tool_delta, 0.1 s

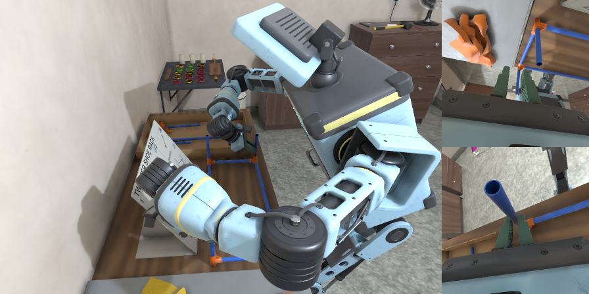R 116 672 997, 68 68 26, 0 35 -94, 11. L -46 570 473, 49 87 2, -4 -1 100, 22. Base. Camera 770, -2 55 83, 100 3 0

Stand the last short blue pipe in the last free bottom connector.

R497502505499499500489 L500500500 B500500500
